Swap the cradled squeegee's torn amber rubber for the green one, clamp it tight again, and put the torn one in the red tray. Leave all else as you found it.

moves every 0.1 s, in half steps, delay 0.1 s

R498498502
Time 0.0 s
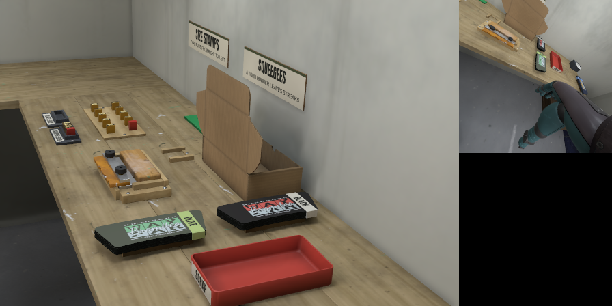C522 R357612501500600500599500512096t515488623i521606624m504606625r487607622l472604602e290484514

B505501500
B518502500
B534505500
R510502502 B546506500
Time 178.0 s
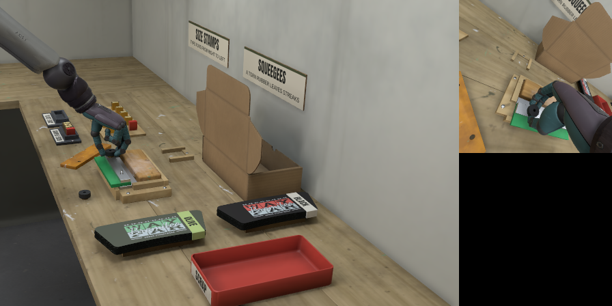C522 R433643599499600500599501516020t513528624i524563626m506563625r490542557l478542552e349531560

R498496502498608498500i499491497r500502499
R500496500498626498500
R500496502497640497500e539530583
R500496502497644497500
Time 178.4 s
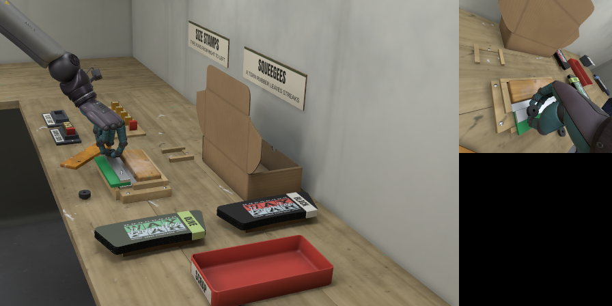C522 R433643599499600501590501456019t514528624i524562625m506562625r490543556l478542551e348530579

R498496502497646497500
R498496502498646500500
R498496502498646500500e575578548
R498498502500646500500t506515497
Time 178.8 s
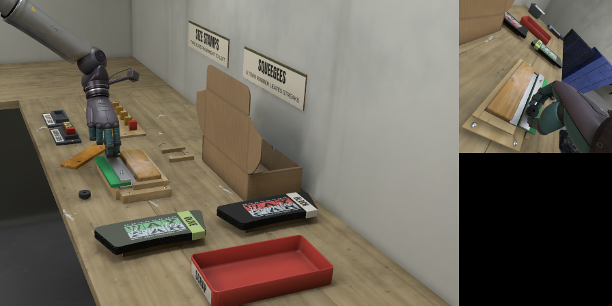C522 R433643599500600500528500404020t513528624i524562625m506562625r490543556l478542551e357538590

R498498502500646500500
R500496502500628500500
R500496502500586502500
hold
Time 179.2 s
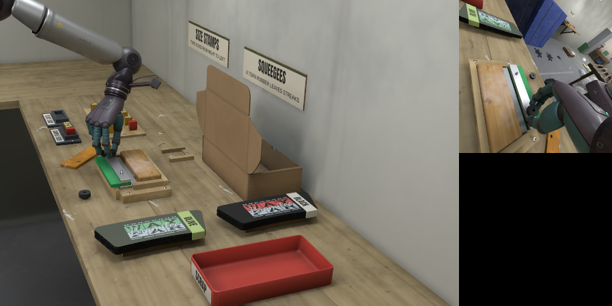C522 R432643599501600500452500412020t515528625i524563626m506563625r490543556l478542551e369551595

hold
hold
R500498498500502500500
Rt503514496i498489497
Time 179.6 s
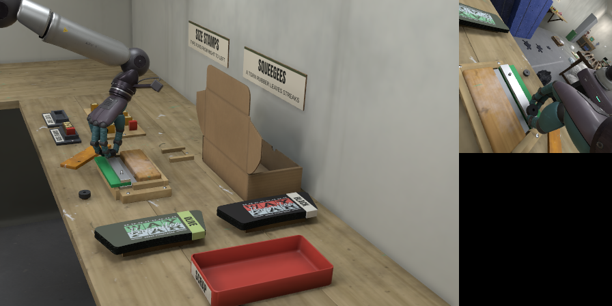C522 R432643599500600500442500418019t516529625i524564626m506563625r490543556l478542551e372554595

Rt502512497i498491498m500495498
R500498498500498500500t501505499i499496499m500498499
R500498498500494500500t500499500i500501500m500501500
R500498498500458500500t501497500i500503500m500503500e484478498
R500498498500412500500t501495500i500504500m500504500
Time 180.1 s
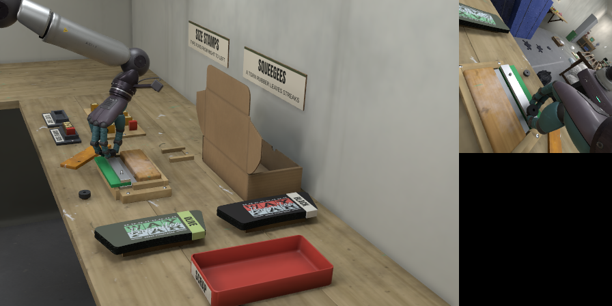C522 R433643599500600499444499417022t515527625i524565626m506564626r490543556l478542551e372554595

R498498500500374500500i500504500m500504500
R496496499500356500500t500498500e427418477
R496496499500350500500r500499501l500499501
R498496500500348500500t499501500r500499502l500500503
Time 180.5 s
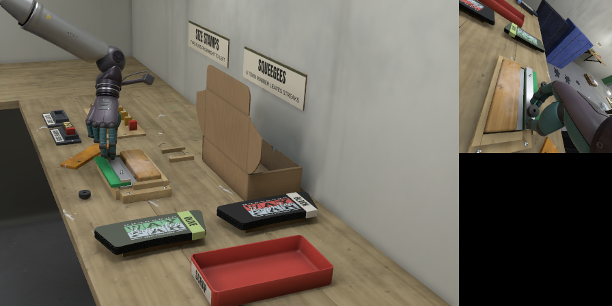C522 R433643599500600500509500400030t516523625i524569626m506568626r490543556l478542551e363544594

R498498502500348500500r500498506l500499504e429432441
R496498501500348500500r500499504
R494498501500352500500r500497504l501497504
R494498501500358500500r500498504l501498503
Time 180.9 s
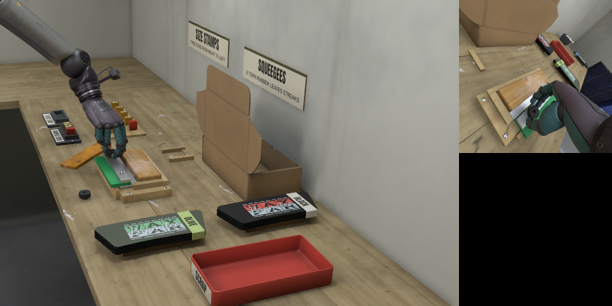C522 R433643599499600500582500442030t515524625i524569626m506569626r490541561l478541555e352532585

R494500499500372500500l501499503e483488402
R497500497500392498500
R499498496502408498500r500501501
R501496496502416498500r500501501l500500501
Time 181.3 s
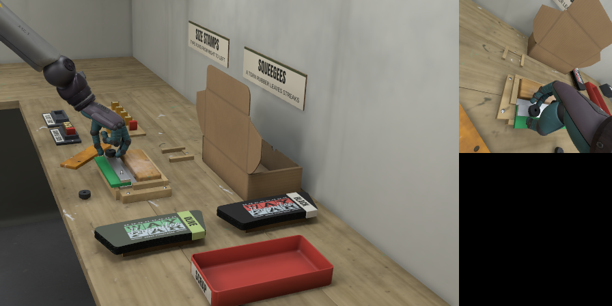C522 R432644600499600498600502510030t515524625i524569626m506569626r490539565l479539559e348529570

R503496497502416498500r500501501
R503494497502412498500e534626278
R503490497504410499500
R503488495504402499500
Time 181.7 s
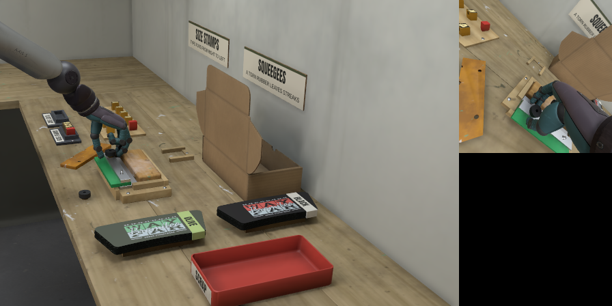C522 R432644600499600498583502556030t515524625i524569626m506569626r490540566l478539560e353540541

R501488494504390499500
R501494496504378499500
R498496498502366500500e572674480
R498498500502356500500
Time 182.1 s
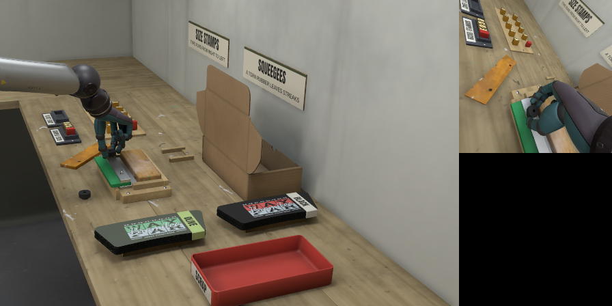C522 R433643599500600498534501594030t515524625i524569626m506569626r490540566l478539560e360571516

R498500500502350502500
R498500502502348502500
R495500503502348502500e593540632
R495498503500362502500
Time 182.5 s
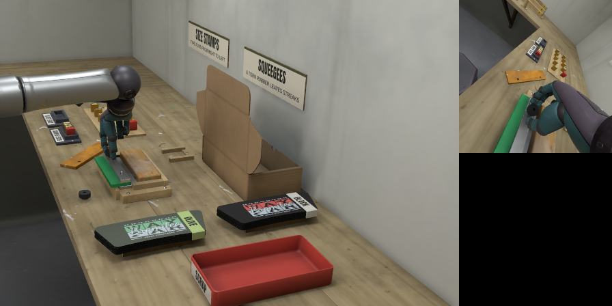C522 R433643599501600499453501588030t515524625i524569626m506569626r490540566l478539560e374590524

R497498503500404502500
hold
hold
hold
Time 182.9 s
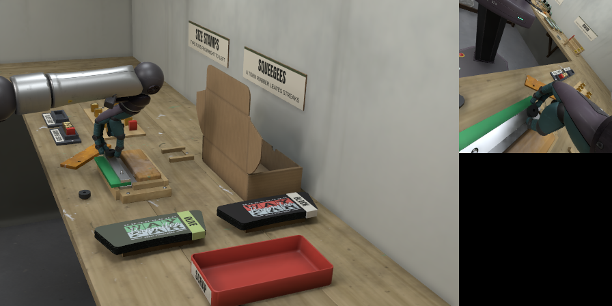C522 R433643599500600501415500553030t515524625i524569626m506569626r490540566l478539560e384593540

hold
R498498502
hold
hold
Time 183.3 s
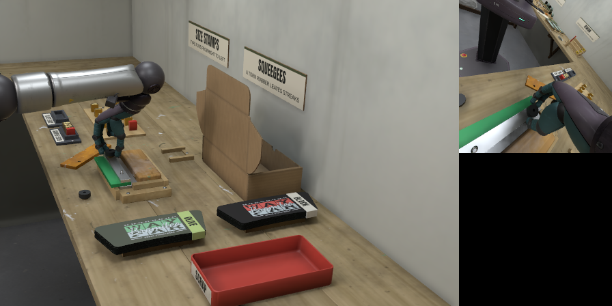C522 R433643599500600500415500552030t515524625i524569626m506569626r490540566l478539560e384592541

hold
R498498500500502500500t500506500i500492500m500495500
R496498499500506500500
R496498499500522498500t500506500i500492499m500494500
R496498499500544498500t500500499i499497499m501494500e483502457
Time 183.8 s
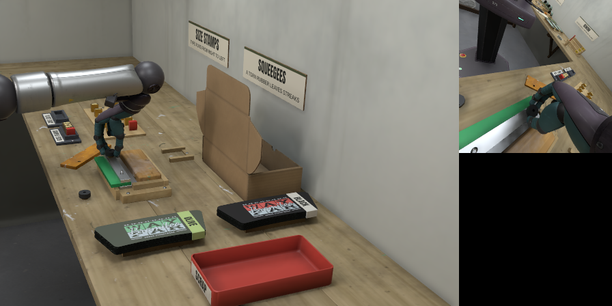C522 R433643599500600500416500554022t515527625i524564626m506564626r490540566l478539560e384592541

R498500500500580498500m501494500
R498500500500612500500t502507499i499496499m500498499e441490398
R498498498500634500500t502514498i499494499m499497498r500500499l501500498
R498498498502644500500t503519496i499492498m499495497r500500497e413454394
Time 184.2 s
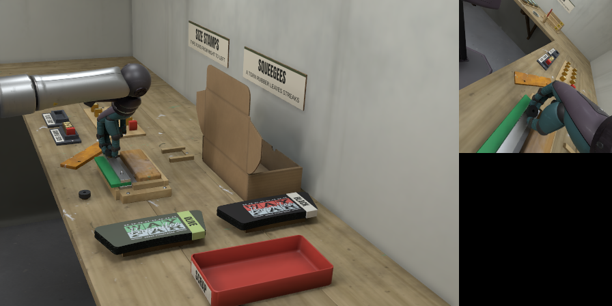C522 R433643600501600499449501586021t514526625i524562626m506562626r490540566l478539560e379591531

R498498498502646498500t503518495i499490497m500493497l501500497
R496498499503644497500r500500497
R496500499503636497500r500500497l501500497e420354492
R496500501503628497500r500500497
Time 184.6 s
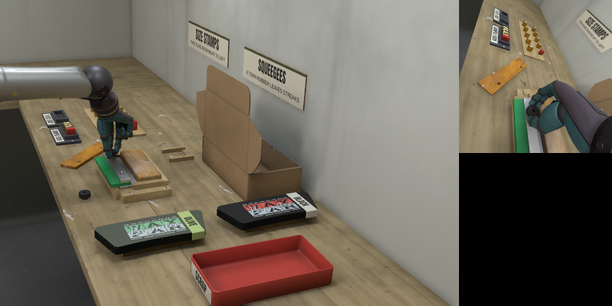C522 R433643599500600498528502596019t513528625i525562626m507562626r490540562l479539556e365580516

R496500501504616499500
R494500501502602498500t505517496m499493497r500501497l500500498
R494502501502592498500
R496500499500586498500
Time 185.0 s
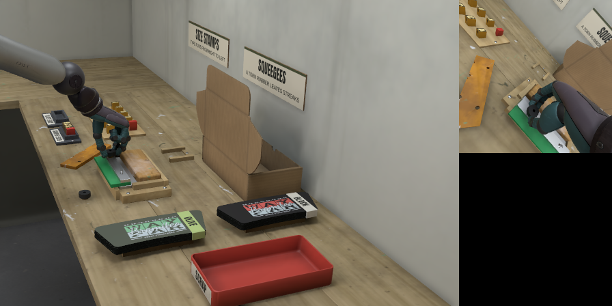C522 R433643599499600499581501559019t512528625i525562626m506562625r490540559l479539554e355550528

R496500499500584498500t507517495r499501498l500501499e465398707
R496498499500582498500
R496496499500580498500
R498496502500588498500t506516496r500501499l500501499
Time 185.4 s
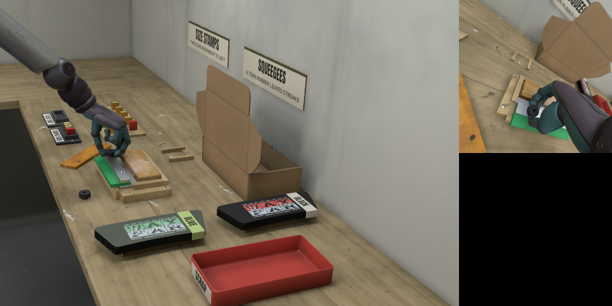C522 R433643599499600500599501516019t513529624i525562626m506562625r490541557l479540552e349531560

R498498502498606498500e500498607
R500498502498626498500
R500498502497640497500
R500498502497646497500
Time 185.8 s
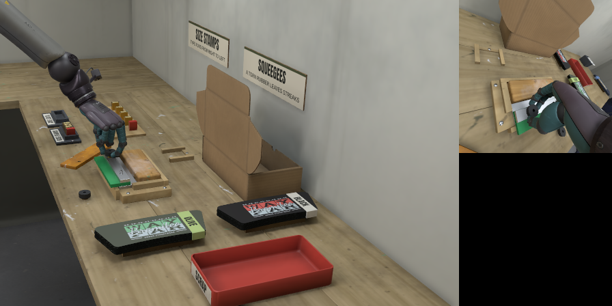C522 R432643599499600501590501456019t514528625i525562626m506562625r490542556l478541551e348530579

R498498502498646500500e564558568
R498498502498646500500
R500498502498646500500
R500498502498646500500e578584536
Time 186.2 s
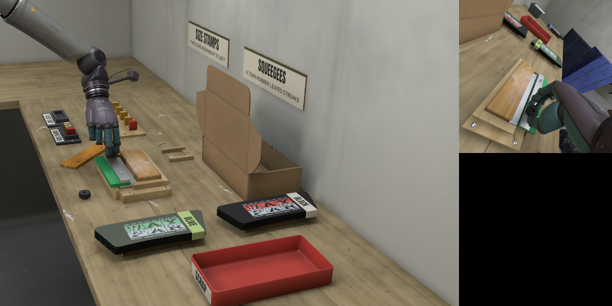C522 R432643599500600500528500404019t514528625i525562626m506561625r490542556l478541551e357538590

R500498502500646500500
R500498502500628500500
R500498502500586502500
hold
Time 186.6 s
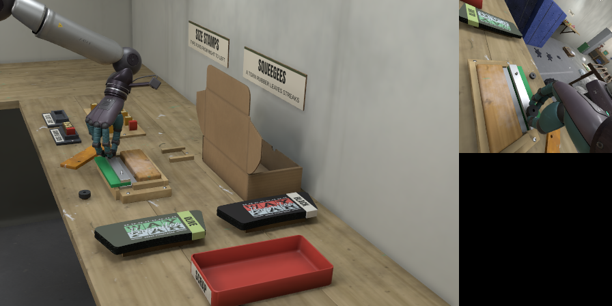C522 R432643599501600500452500412019t514528625i525562626m506562625r490542556l478541551e369551595

hold
hold
hold
Rt504514496i498491497m500494497r500501500l500501500
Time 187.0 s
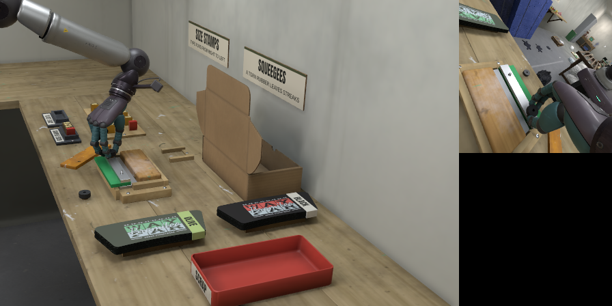C522 R432643599500600499442499419019t514528625i525563626m506562625r490542556l478541551e372554595

R500498500500490498500t502506499i499496499m500497499
R500498498500448498500t500499500i500501500m500501500r500499500l500499500
R500498498500402500500t500497500i500503500m500503500r500499500l500499500e454444496
R500498498500368500500t500495500i500504500m500505500
R500498500500354502500t500495500i499507499m500506500r500500503l500500502
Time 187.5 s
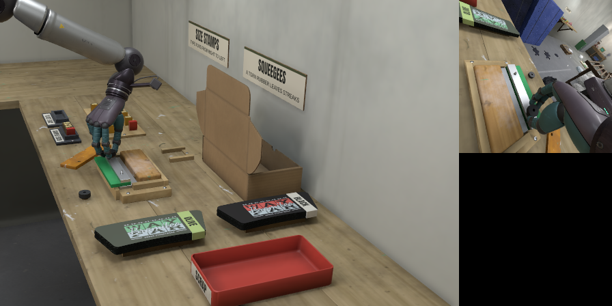C522 R432643599501600500462500407023t514527625i525565626m506564626r490542556l478541551e368550595

R498496502500350500500t501499500i499504499r500499504l501499503
R496496501498350500500m500502500l501498504e426426448
R496496501498348500500i500499500r500499506l501499505
R496498501500350500500m500499500
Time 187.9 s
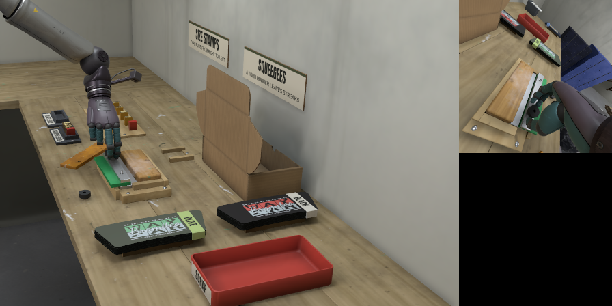C522 R433643599500600500544500410031t515524625i524570625m506570626r490541560l478539554e357537590

R496498501500352500500r500500504l500501503
R494498499500358500500r500500502l500500502
R494498499500376500500
R497498497500396498500
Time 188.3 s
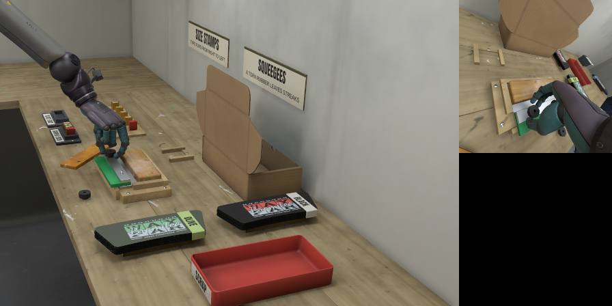C522 R433644600499600499596501474030t515524625i524569625m506569626r490540565l478539559e348529578

R498498498500412498500
R501498496502420498500e526554321
R503496497502418498500
R503492497504414499500
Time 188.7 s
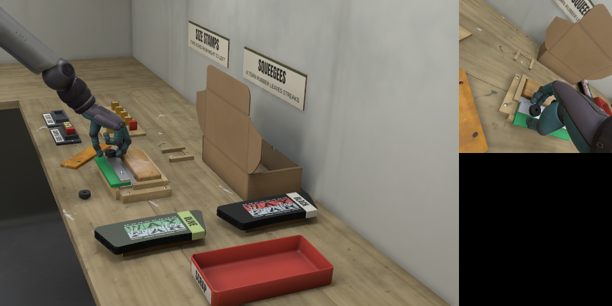C522 R432644600499600498596502529030t515524625i524569625m506569626r490540566l478539559e350532558

R503488497502408498500
R503488495502400498500
R503490497502392498500
R501494496504380499500e557696423
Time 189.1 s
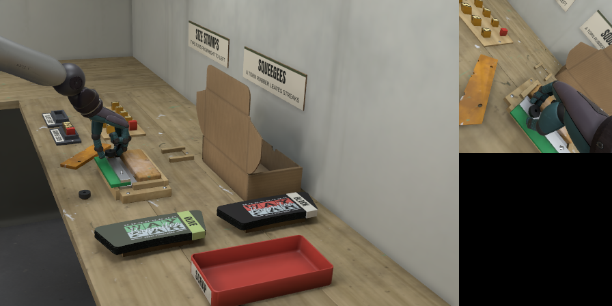C522 R432644600499600498569502572030t515524625i524569625m506569626r490540566l478539559e356555524

R498496498504368501500
R498498500502358500500
R498500502502350500500e593598577
R497500503500348500500
